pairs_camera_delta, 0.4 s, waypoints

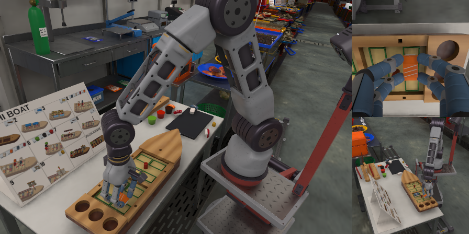R -168 242 704, -9 85 51, -47 42 -78, 21, tips 18 -18 146, 18 19 146, -18 19 146, -18 -18 146. Base. Camera 1507, 10 -85 -52

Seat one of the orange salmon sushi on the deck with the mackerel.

position x=-2 y=+19 z=+12 grip=+2 thumb thumb_x=+0 thumb_y=-1 thumb_z=+0 index index_x=+0 index_y=+1 index_z=+0 middle middle_x=+0 middle_y=+1 middle_z=+0 ring ring_x=+0 ring_y=-1 ring_z=+0 | base forward=+0 left=+0 turn_left=+0.0
